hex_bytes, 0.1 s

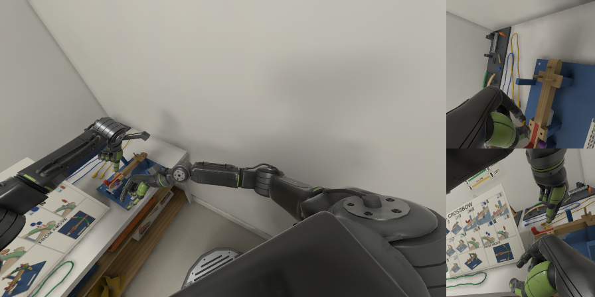R -333 510 199, -55 44 -71, -79 -2 61, 10, tips 15 29 124, 15 64 126, 7 43 74, -10 40 66, -21 39 60. L -435 507 341, -21 87 -44, 60 -24 -77, 0, tips 15 -37 125, 16 -57 126, 7 -44 68, -10 -41 60, -22 -40 54. Base. Head -24 49. Camera 625, 0 75 66, 100 0 0

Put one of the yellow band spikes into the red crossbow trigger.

800800800800800800E6F8008008008008008008008008008008008008008008007F38057FA8428DE7DAFFF800800800800800800800800800800800800800800800800800800800800
